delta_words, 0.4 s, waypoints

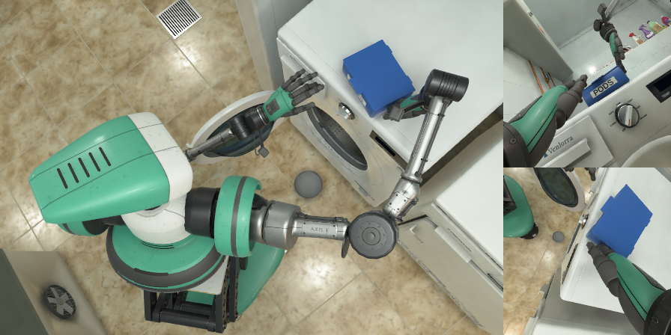R 272 978 295, 24 82 -52, -36 57 74, 29, tips 56 104 74, 27 143 97, 5 153 102, -18 145 97, -40 123 85. L 15 1076 441, 82 45 35, -42 89 -18, 0, tips 56 -104 74, 25 -133 108, 4 -100 125, -16 -134 108, -40 -123 85. Camera 1904, -14 97 22, 99 15 0

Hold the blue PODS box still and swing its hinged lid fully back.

R left 26 down 1 away 38 tipaway 0 open 1t500500500i500500500m500500500r500499501l500500500 L right 0 open 1t500500500i500500500m500500500r500500500l500501501
